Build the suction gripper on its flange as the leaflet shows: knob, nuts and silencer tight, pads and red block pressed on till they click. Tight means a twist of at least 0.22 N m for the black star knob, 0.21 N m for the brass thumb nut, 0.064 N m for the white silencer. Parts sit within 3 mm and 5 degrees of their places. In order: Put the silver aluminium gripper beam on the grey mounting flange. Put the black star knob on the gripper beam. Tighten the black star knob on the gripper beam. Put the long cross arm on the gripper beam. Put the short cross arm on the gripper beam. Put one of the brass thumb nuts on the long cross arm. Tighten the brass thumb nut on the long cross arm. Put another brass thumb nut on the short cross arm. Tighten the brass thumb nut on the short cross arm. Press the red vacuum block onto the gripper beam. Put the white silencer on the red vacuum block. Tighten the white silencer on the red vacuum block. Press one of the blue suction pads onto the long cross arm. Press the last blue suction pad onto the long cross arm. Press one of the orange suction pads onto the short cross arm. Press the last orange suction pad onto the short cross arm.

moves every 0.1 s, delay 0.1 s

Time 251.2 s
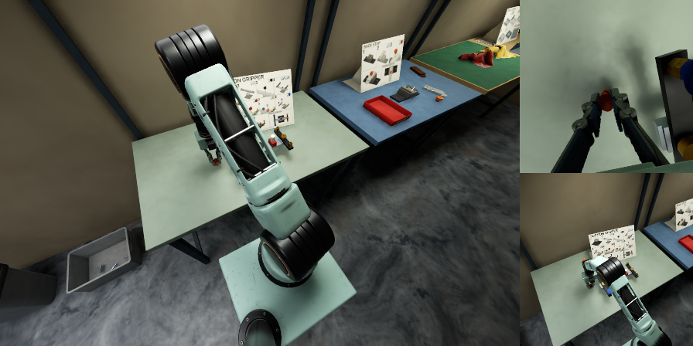C555 R445663387500600501591500541018e472533330 E473555

R513460502
R523459503499501500500e516477486
R533459505e520477486
R543462506499501499500e526478489
R550466508500501499500
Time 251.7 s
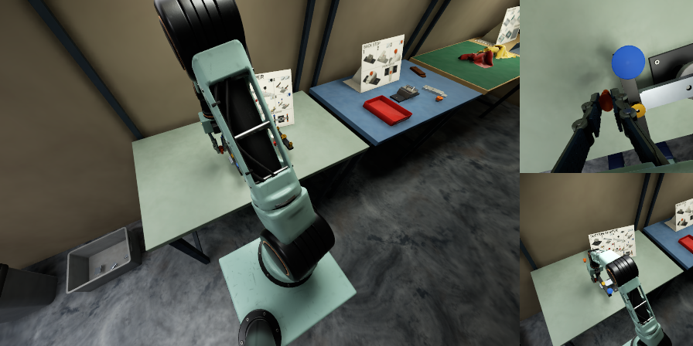C555 R458641389499600501592500540018e481521323 E473555

R552475508
R554483508499501500500
R555492508
R554498509500501499500
R555500509
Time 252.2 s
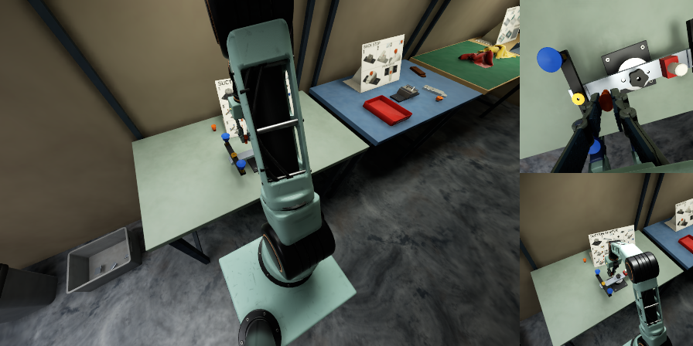C555 R487631393499600500592501539018e496513320 E473555

R554500508500501499500
R553500508500501500500
R553500508500501500500
R552500508
R551501508500501499500
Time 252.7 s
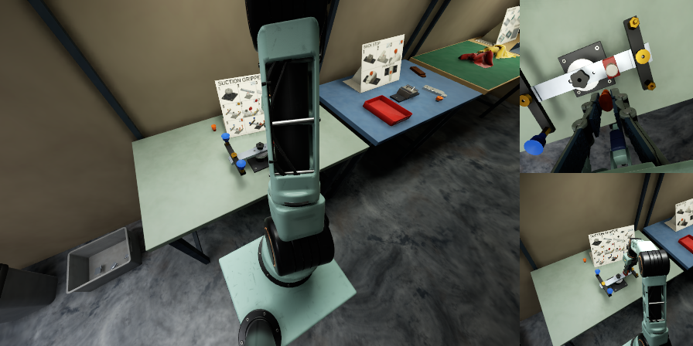C555 R517631398499600500593501537018e507513324 E473555

R543503507
R534506505501501500500
R522508503
R513508502
R505506501500500499500
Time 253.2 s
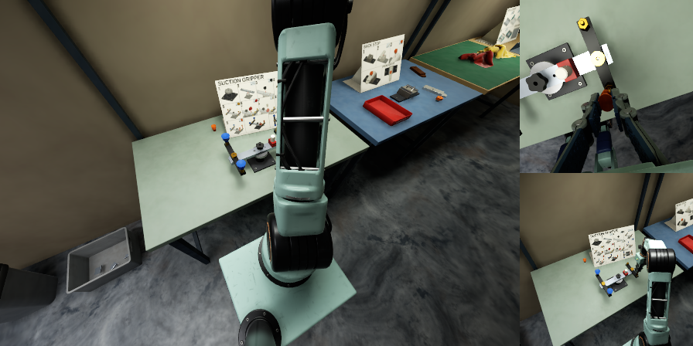C555 R536633400499600500593501536018e516516329 E473555

R501502500
hold
hold
R500501500
R500502500
